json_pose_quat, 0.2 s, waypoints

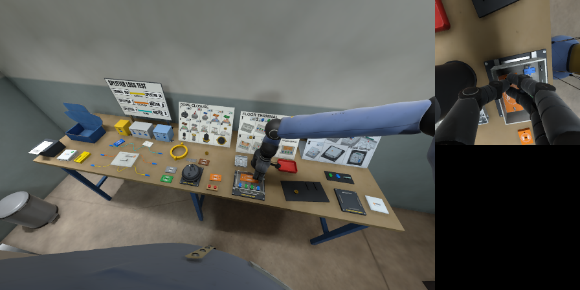R 638 -67 80, 0 -1 -100, -99 13 0, 0, tips 0 -7 175, 15 8 178, -15 8 178. Base. Camera 133 20 849, 64 22 -74, 32 -95 0
{"arm": {"position": [0.638, -0.067, 0.080], "rotation": [0.004, 0.658, -0.753, 0.001], "gripper": 0.000, "thumb": [0.000, -0.007, 0.175], "index": [0.015, 0.008, 0.178], "middle": [-0.015, 0.008, 0.178]}, "base": [0.000, 0.000, 0.000]}

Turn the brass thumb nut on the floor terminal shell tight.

{"arm": {"position": [0.639, -0.066, 0.080], "rotation": [0.003, 0.803, -0.596, 0.002]}}
